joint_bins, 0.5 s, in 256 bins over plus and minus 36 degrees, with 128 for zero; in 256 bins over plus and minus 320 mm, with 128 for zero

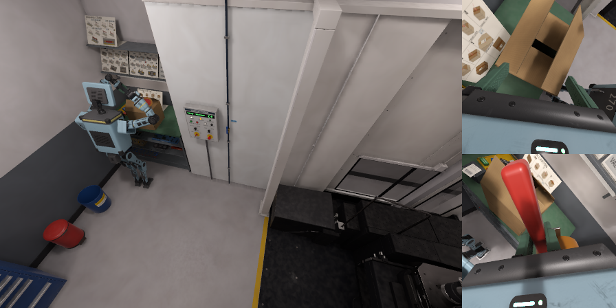R joints 152 77 -64 119 116 -102 -6, 264 -336 1449, 72 28 -63, 66 -55 52, 22. L joints 111 13 -49 66 95 -101 -15, 523 26 1362, 12 -56 -82, -96 -26 4, 110. Torso joints 503. Base. Camera -1359 -1682 2589, 65 12 -75, 17 -98 0

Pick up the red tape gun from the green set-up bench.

128 130 128 128 128 128 126 0 129 126 127 127 127 128 128 255 128 121 156 143
